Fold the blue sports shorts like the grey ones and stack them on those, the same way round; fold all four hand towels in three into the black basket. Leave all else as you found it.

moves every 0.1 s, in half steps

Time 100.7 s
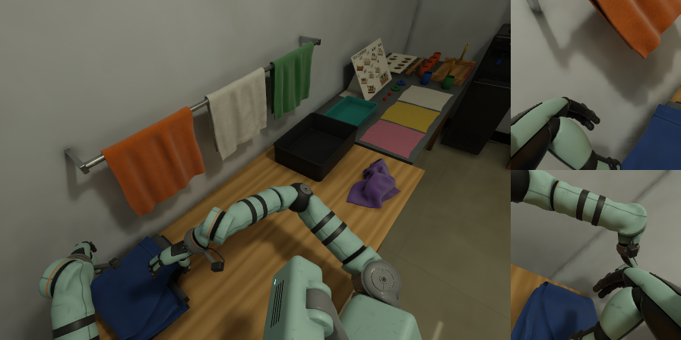C543 R431656327466594493409465479063t513502604i518577605m504577606e523649377 L376655337484596521558527423054t513494604i518427605m503427605e426653250

R502474500e501484488 L502478500e520482526
R497498505499500498500e496504493 L497502505498498500500e513502528
R494510507e492518498 L495514505e504516524
hold
L502492500500500500500
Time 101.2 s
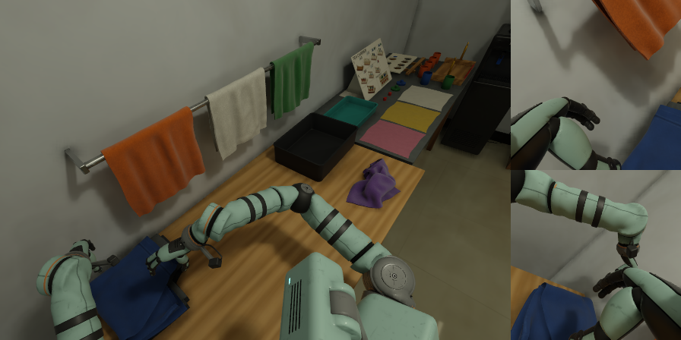C543 R430655328467594492408466479063t513502604i518577605m504577606e523648376 L375655338484597520559526424054t513494604i518427605m503427605e429653254

L507488496
Lt500501500i500499500m500499500
R511492507499504504500t500496500i500503500m500504499 L511492497503500503500t500507500i500493500m500493500
R515496520500508506500 L517496498507498506500t500508500i500492500m500492500
R525496533501514511500i500503500m500503500 L529496499510496509500
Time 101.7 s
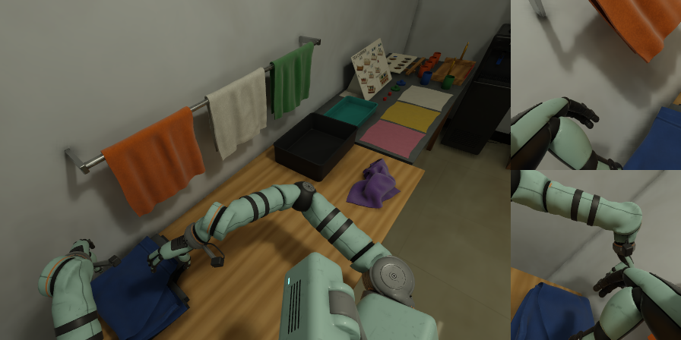C543 R432654329465593493409464481066t513500604i518579605m504579605e525648377 L376654337483596522559528424062t513498605i518423606m503424605e428654252

R536492546502520515500 L540492498515496514500
R541490556502524517500 L546492497518494517500
R542492560503526519500 L548492498518494517500
R542496562503526519500 L546494499518494517500
R539496564503526519500 L543498501520494518500
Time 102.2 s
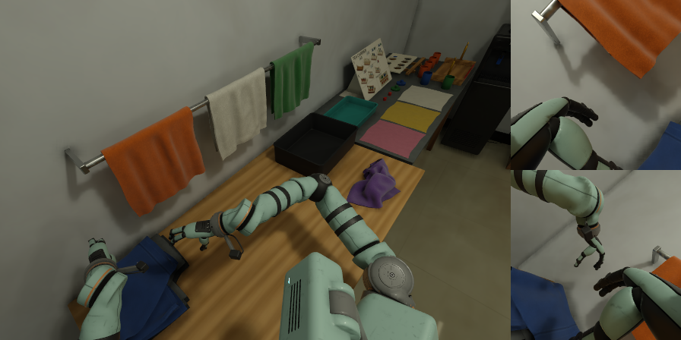C543 R442653346448585506415448501070t513498604i518581605m504581605e540650387 L388652337465587536557550435070t513502604i518419606m503419605e424660240

R536496561503526521500 L541498502520494518500
R533498558503526521500 L539496502520494518500
R531498557503528519500 L536498503520494518500
R529498557503528519500 L531500506520494520500
R527498556503526519500 L527500507520494520500
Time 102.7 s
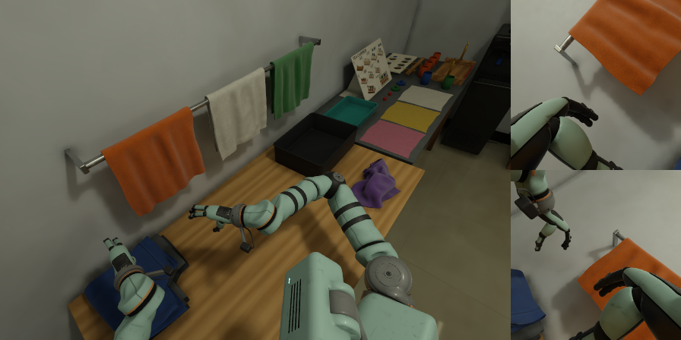C543 R450652363436573523429432520070t513498604i518581605m504581605e552655393 L397652339449570549549571450070t513502604i518419606m503419605e424667237

R525498554503526519500 L525500508520494518500e501530511
R523500554510524519500 L522498512517498521500e501526511
R521500553516518519500 L519498513512500526500e501526511
R519502554525510517500 L517502515510502527500e502526509
R518502558529506514500 L514504516507504529500
